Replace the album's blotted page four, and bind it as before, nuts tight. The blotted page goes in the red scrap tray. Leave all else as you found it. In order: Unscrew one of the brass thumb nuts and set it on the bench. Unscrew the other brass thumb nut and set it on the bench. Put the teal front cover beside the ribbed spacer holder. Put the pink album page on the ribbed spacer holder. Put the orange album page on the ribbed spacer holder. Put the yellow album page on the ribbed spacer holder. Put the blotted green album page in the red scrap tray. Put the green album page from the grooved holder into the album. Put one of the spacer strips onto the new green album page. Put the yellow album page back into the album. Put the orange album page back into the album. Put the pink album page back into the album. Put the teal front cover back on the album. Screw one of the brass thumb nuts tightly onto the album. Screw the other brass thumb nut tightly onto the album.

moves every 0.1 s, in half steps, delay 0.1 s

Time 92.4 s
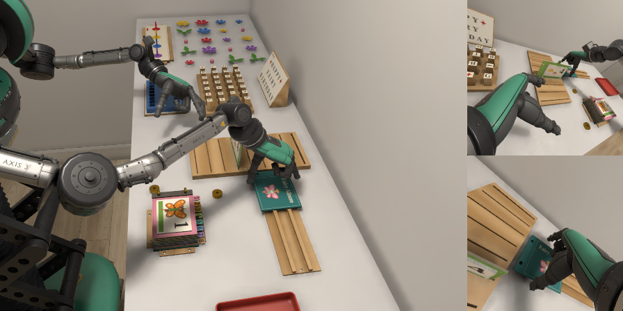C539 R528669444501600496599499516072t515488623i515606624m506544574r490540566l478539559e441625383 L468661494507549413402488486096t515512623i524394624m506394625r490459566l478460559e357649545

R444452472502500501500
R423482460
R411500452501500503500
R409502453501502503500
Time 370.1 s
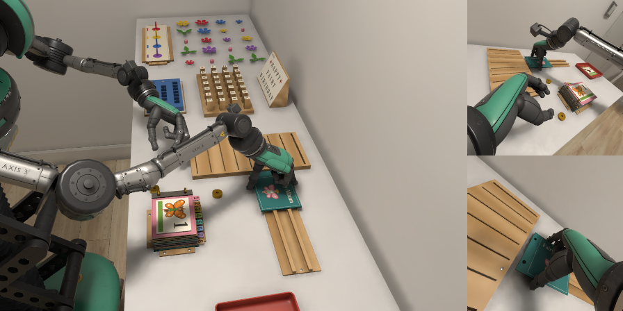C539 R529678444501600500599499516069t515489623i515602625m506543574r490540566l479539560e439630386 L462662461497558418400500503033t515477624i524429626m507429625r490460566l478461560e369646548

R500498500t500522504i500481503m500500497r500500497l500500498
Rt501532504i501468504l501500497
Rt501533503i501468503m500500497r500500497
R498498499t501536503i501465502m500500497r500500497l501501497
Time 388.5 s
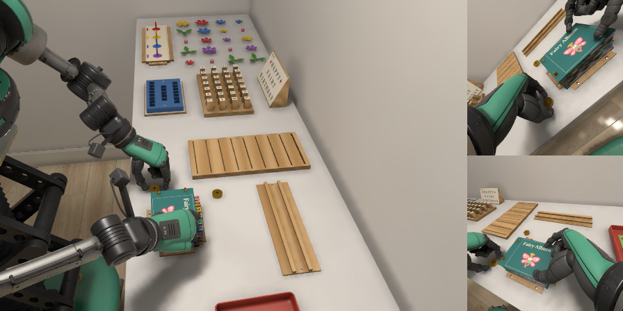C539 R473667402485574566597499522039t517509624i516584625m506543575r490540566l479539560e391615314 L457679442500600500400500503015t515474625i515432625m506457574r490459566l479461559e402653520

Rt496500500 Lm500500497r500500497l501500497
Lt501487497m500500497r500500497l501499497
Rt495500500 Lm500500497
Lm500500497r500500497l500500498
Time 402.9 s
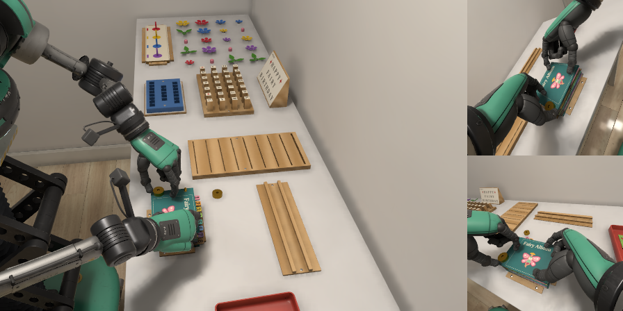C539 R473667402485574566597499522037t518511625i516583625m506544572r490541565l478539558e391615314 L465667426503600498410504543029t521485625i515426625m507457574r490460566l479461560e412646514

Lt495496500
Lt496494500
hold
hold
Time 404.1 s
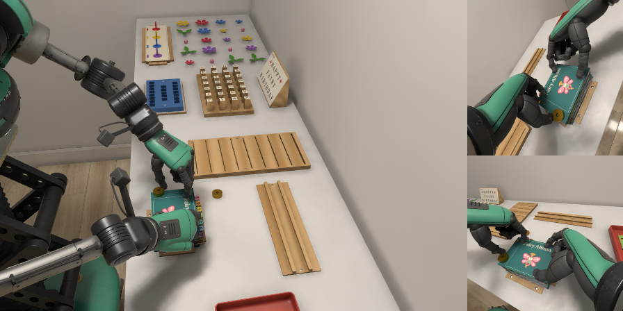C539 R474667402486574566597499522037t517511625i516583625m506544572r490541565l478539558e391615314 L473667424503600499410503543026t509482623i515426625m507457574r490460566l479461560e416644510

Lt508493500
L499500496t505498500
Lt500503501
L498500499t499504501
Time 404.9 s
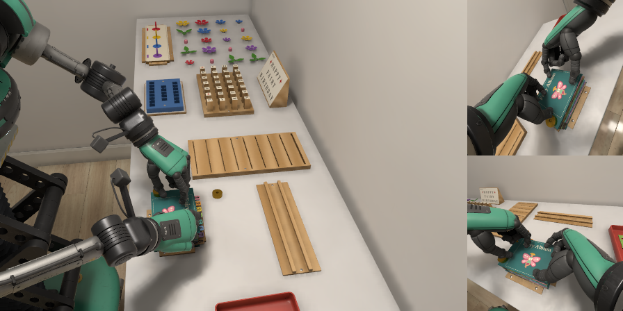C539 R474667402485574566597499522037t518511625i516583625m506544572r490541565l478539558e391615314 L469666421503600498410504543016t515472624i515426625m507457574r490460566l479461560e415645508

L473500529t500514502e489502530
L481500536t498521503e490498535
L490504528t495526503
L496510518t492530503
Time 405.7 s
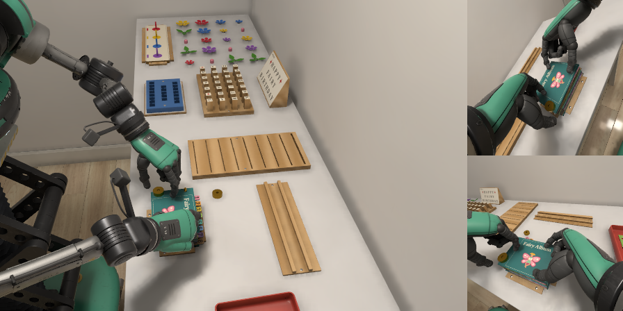C539 R473667402485574566597499522037t518511625i516583625m506544572r490541565l478539558e391615314 L465667427503600498410503543038t513494624i515426625m507457574r490460566l479461560e413646514

Lt502487500
hold
hold
L503500503
L508500507t500498500
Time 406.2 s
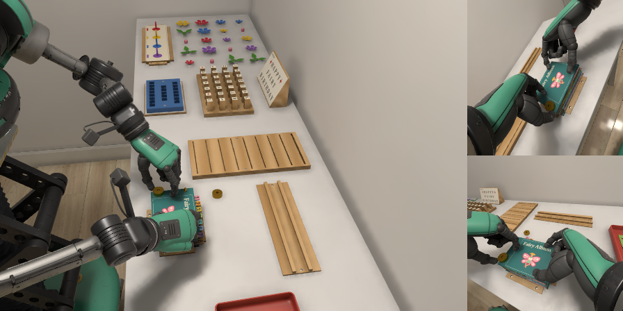C539 R473667402485574566597499522037t518511625i516583625m506544572r490541565l478539558e391615314 L465667427503600498410504543026t515482624i515426625m507457574r490460566l479461560e413646514

L518500509t500498500
L527500507
L533500497
L531500484t500495499
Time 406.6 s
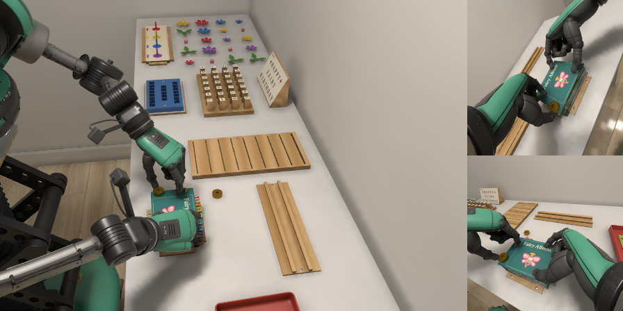C539 R473667402486574566597499522037t518511625i516583625m506544572r490541565l478539558e391615314 L469666428503600499410503543029t515485625i515426625m507457574r490460566l479461560e414645514

L523500470t501492499
R498508499 L515500465t503488499
L505500474t507489500
Lt507494500
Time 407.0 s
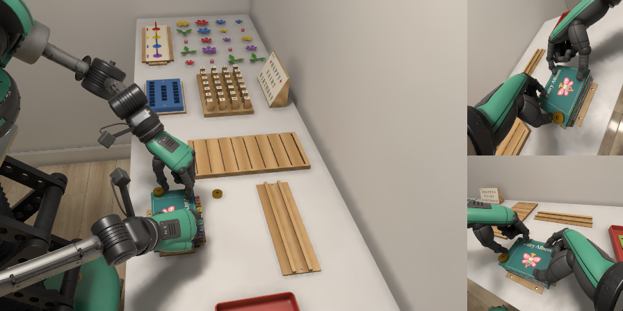C539 R473667402485574566597499522037t517511625i516583625m506544572r490541565l478539558e391615314 L473666423503600498410503543023t511479624i515426625m507457574r490460566l479461560e416644509

Lt503500500
Lt500504500
L497500497
L482502490
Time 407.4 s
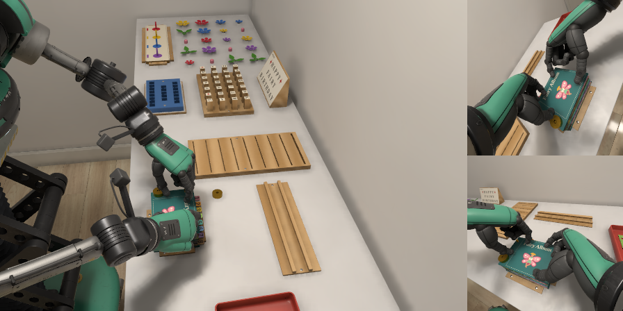C539 R473667402485574566597499522037t518511625i516583625m506544572r490541565l478539558e391615314 L473666423503600498410504543021t516477624i515426625m507457574r490460566l479461560e416644509

L468502489t499504501
L462502499
L466504513t502512502
L472502526t503519503
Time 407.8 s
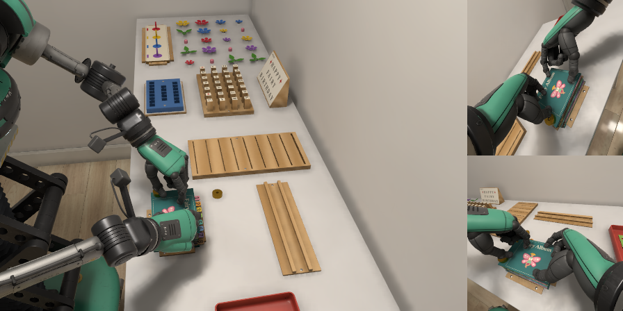C539 R474667402485574566597499522038t518511625i517582625m506544572r490541565l478539558e391615314 L468667422504600498410504543008t513465621i515426625m507457574r490460566l479461560e414646510

L479500531t502527504
L483500524t500535505
Lt496542506
Lt494548505
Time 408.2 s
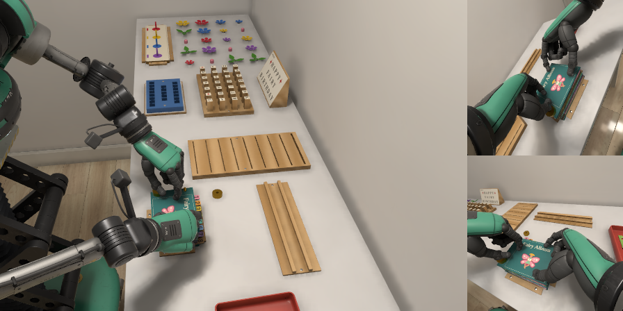C539 R474667402486574566597499522038t518511625i517583625m506544572r490541565l478539558e391615314 L467666425504600498410505543002t521458619i515426625m507457574r490460566l479461560e413646513

Lt494549503
L496516505t494539499
Lt497504500
Lt501481501
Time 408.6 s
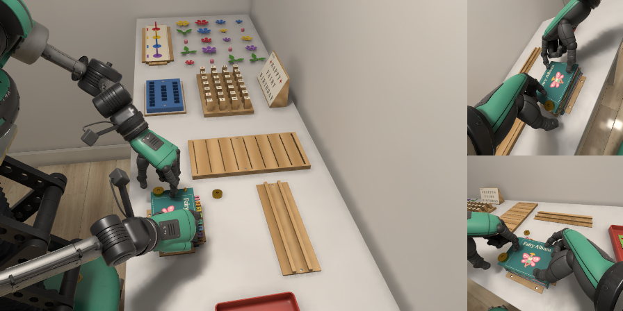C539 R473667402485574566597499522037t518512625i516584625m506544572r490541565l478539558e391615314 L465667426503600498410503543051t514507623i515426625m507457574r490460566l479461560e412646514

Lt502476502
Lt501483500
hold
hold
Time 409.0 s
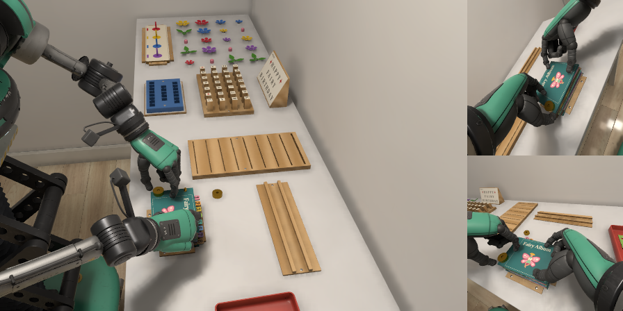C539 R473667402486574566597499522037t518511625i516584625m506544572r490541565l478539558e391615314 L465667426503600498410504543028t515484625i515426625m507457574r490460566l479461560e412646514

hold
L497498501
L497492503498498499500t500501500i500502501
L496484505489488500500t501498500i501502500
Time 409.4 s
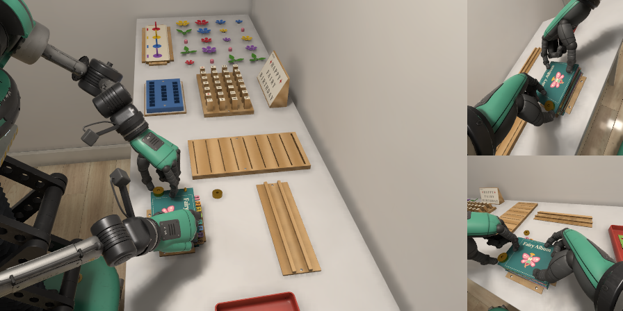C539 R473667402485574566597499522037t518511625i516584625m506544572r490541565l478539558e391615314 L464666427503600498410504543025t515481624i515426625m507457574r490460566l479461560e412646514

L497480509477476500500t501493499i501507499m500500498r500500498l500500498e482512515
L496486511466466501500t500498500i500502500m499500500r500501500l500500499e467522522
L495494513460462500500t500498500i500501500r500501500
L495500513459460502500t500494499i500506499m500500499r500500499
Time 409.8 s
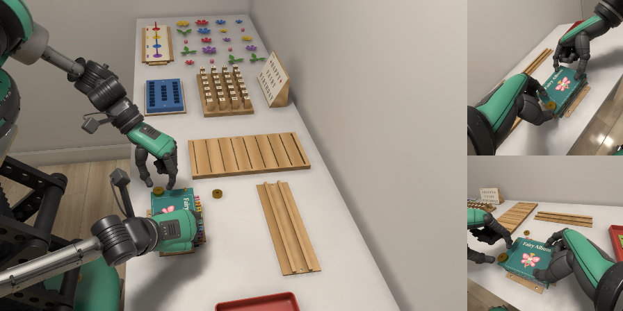C539 R473667402486574566597499522037t518511625i516584625m506544572r490541565l478539558e391615314 L463663428506597476403511520020t515478624i515429625m506457574r490460566l479461559e405651518

L493500513459458502500t500499500i500499500m500500501r500499500l500500501
L494500511458458500500t500501500
L494502511458458500500r500500501
L494502511457458502500
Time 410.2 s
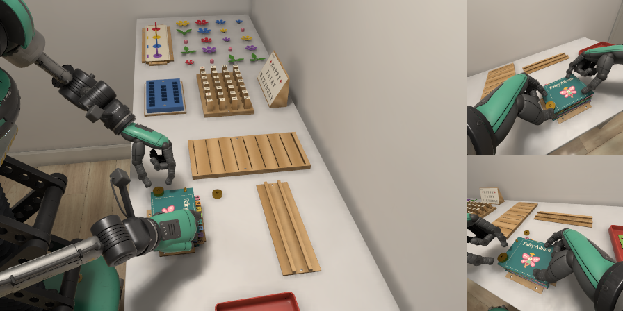C539 R473667402486574566597499522037t518511625i516584625m506544572r490541565l478539558e391615314 L462662429518585450402512485019t515477624i516429625m506457574r490460566l479461559e392659519

L494502511457458502500
L492502510460458500500e436528484
L493502508461460501500e441524481
L496502505475474500500
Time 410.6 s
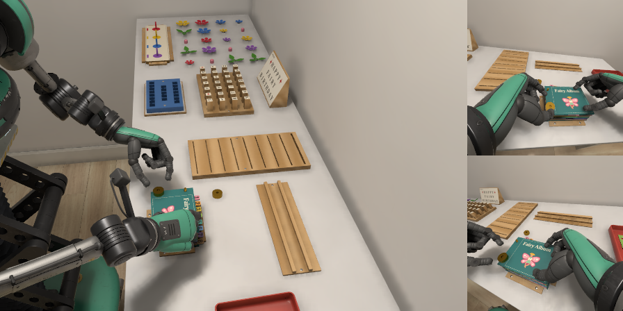C539 R473667402486574566597499522037t518511625i516584625m506544572r490541565l478539558e391615314 L461662431535567434411502454020t515478624i516429625m506457574r490460566l479461560e378665516

hold
hold
hold
hold
L502516488501502503500
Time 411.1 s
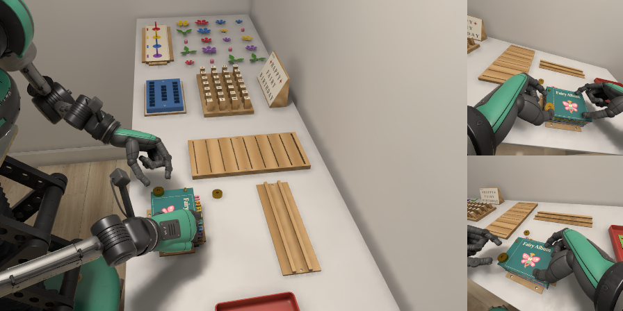C539 R473667402486574566597499522037t518511625i516584625m506544572r490541565l478539558e391615314 L461662431538564433413501451020t515478624i516429625m506457574r490460566l479461560e376666515

L503532480
L503532484
L502524494
hold
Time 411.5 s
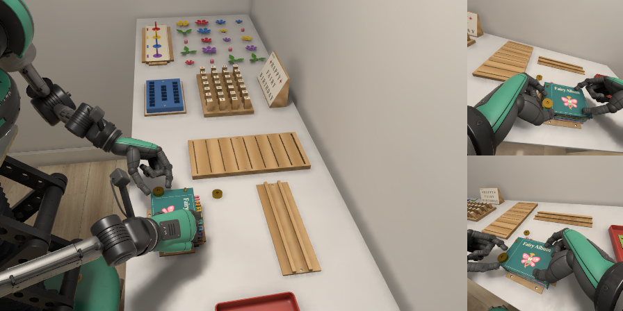C539 R473667402486574566597499522037t518511625i516584625m506544572r490541565l478539558e391615314 L461668428537565433413500451020t515478624i516429625m506457574r490460566l479461560e375667513

L500506500i499500500
L500506500
Lt500495500i499504500
Lt500489500i499509500
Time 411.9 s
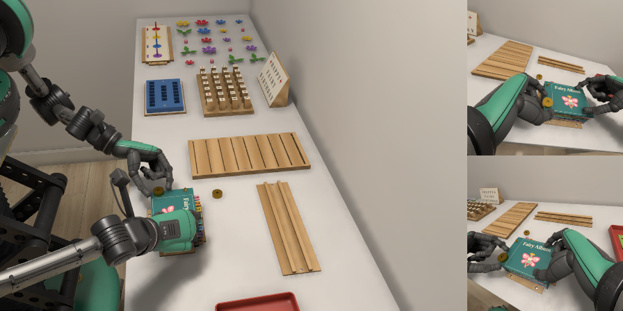C539 R473667402486574566597499522037t518511625i516584625m506544572r490541565l478539558e391615314 L461668428538564433413500451019t515477624i516429625m506457574r490460566l479461560e374667513

Lt500489500i500511500
Lt500490500i500512500
Lt500495498i500505498m500500499
Lt502483493i502516493m500500497r500500497l500500498
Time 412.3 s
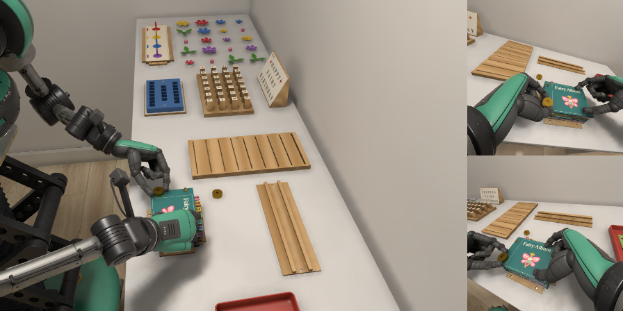C539 R473667402486574566597499522037t518511625i516584625m506544572r490541565l478539558e391615314 L461668428538564433413500451010t515471625i516436626m506457574r490460566l479461560e374667513

Lt503471487i504527487l501500497
Lt503469487i504528487m500500497r500500497
Lt503468487i504529487m500500497r500500497l501499497
Lm500500497r500500497
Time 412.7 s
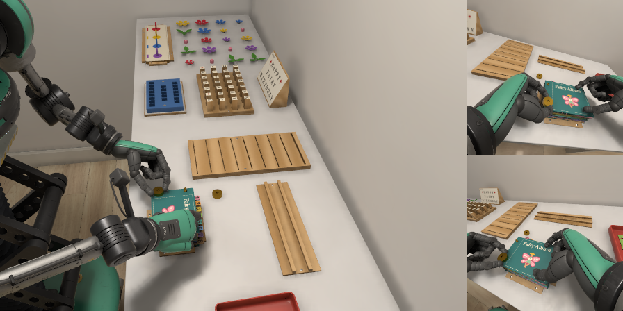C539 R473667402486574566598499522037t518511625i516584625m506544572r490541565l478539558e391615314 L461668428537564433413500451008t516470624i518437625m506457571r490460563l479461556e374667513

L503504499500508500500m500500497r500500497l500500498
L504504501500520500500m500500497r500500497l500500498
L504506501502528501500
L504506499502530501500m500500497r500499497l500499498e528474548
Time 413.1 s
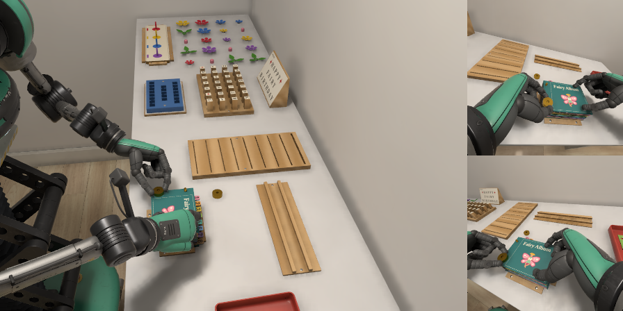C539 R473667402486574566598499522037t518511625i516584625m506544572r490541565l478539558e391615314 L461668428529564429407500462008t516470624i516438624m506456567r490460559l479460554e377665519

L504506499499532502500
L503506499499534502500t502468486i505527488m500500497l500499498
L503506499499534502500
L503506497499534502500m500499498r499499499l500499499
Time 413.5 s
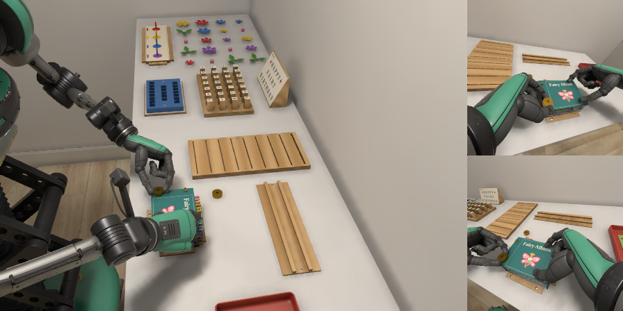C539 R473667402486574566598499522037t518511625i516584625m506544572r490541565l478539558e391615314 L462668428512564424401500484008t516470624i516438624m506456564r490459557l478459551e383658528

L503506497501534503500
L501506496502534501500
L501506496499534502500m500499500r500498499
L501506496499534502500
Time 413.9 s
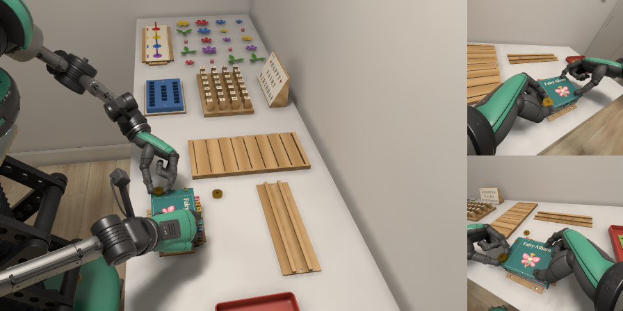C539 R473667402486574566597499522037t518511625i516584625m506544572r490541565l478539558e391615314 L462668429497564424400500504008t517470624i516438624m506455563r490458556l478458551e388653533

L499504496499528502500
L498504495
Lt497467485i505526489
hold
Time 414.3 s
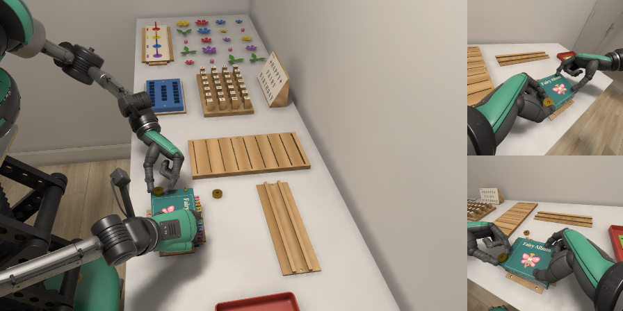C539 R473667402486574566597499522037t518511625i516584625m506544572r490541565l478539558e391615314 L463668429487564424402500517009t520471624i516439624m506455563r490457556l478458551e394647537

hold
Lt497482494i502513495
Lt501500500i500501500
Lt500501500i500499500
Lt500501500i500499501
Lt499501500i500498501
Lt500502500i500497501
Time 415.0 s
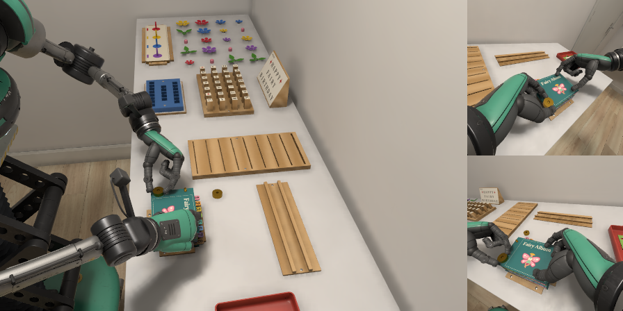C539 R473667402486574566598499522037t517511625i516584625m506544572r490541565l478539558e391615314 L463668429486564424402500518013t521474625i516437624m506455563r490457556l478458551e394646537

Lt497506499i499492501m500502503r500502504l501502502
Lt496504499i499489501m500501504r500501504l501502503
Lt496502500i499488502m500502507r500502507l501502506
Lt497500500i499488502m500501507
L497506497502488501500t498499500i499487502m500500506r500500504l500501503
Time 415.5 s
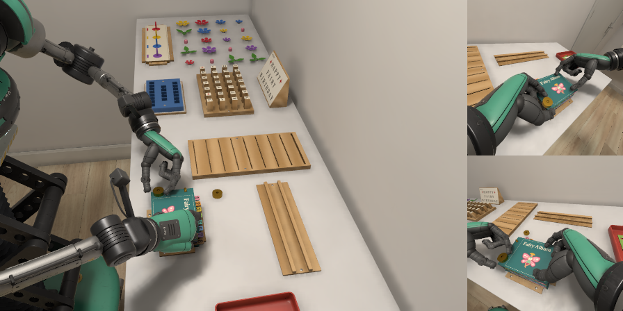C539 R473667402486574566598499522037t517512625i516584625m506544572r490541565l478539558e391615314 L462668429486564424402500519018t517478624i516433624m506456567r490459560l479460554e394646537

L493506495501462503500i499486502r500500502l500500502
L492506497501444503500i499489501m500499503r500500502l500500502
L494506500501436503500
L497506503501434503500i498493500r500500502e441564422
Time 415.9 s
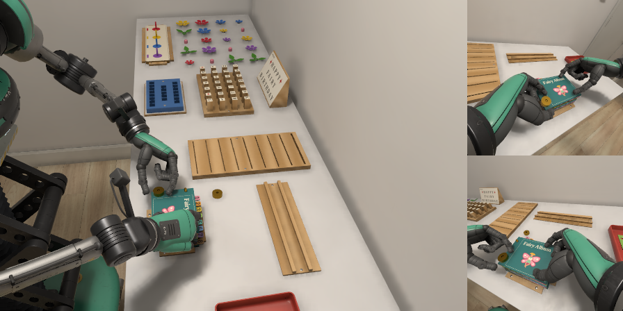C539 R473667402486574566597499522037t518512625i516584625m506544572r490541565l478539558e391615314 L461668428507564423400500491022t515477624i516424626m506456574r490459565l479461559e383658528

L497506503503434503500i498496500r500501501
L497506503501448503500t500495500i498505500
L499506502501472503500t500490501i498511500
Lt500490500i499512499
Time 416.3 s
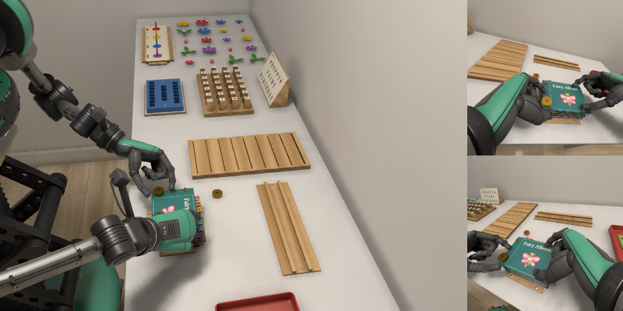C539 R473667402486574566597499522037t518512625i516584625m506544572r490541565l478539558e391615314 L461668428536564432412500453020t515475624i516423626m506456574r490460566l479461559e375666514

Lt500491500i499514499
Lt500502499i500515499
Lt500498499i500508500
Lt501485495i501510496m500500498r500499499l500500499
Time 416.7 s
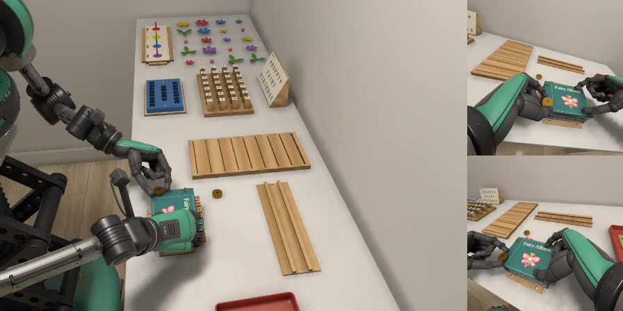C539 R473667402486574566597499522037t518511625i516584625m506544572r490541565l478539558e391615314 L461668428537564433413500451012t515472625i516435626m506456574r490460566l479461559e375667514

Lt503471490i503520491m500500497r500500497l501500497
Lt504463484i504528486m500500497
Lt504465485m500500497r500500497
Lm500500497r500500497l501499498
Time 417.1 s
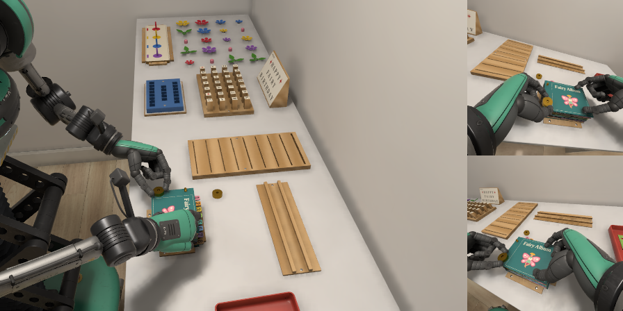C539 R473667402486574566597499522037t518512625i516584625m506544572r490541565l478539558e391615314 L461668428536564433412499452008t516469624i517436625m506456572r490460563l479461557e375667514

Li503529487m500500497l501499498
L504504501501506498500m500500497r500500497l500500498
L504504501501518498500m500500497r500500497l500500498
L505506504502528501500
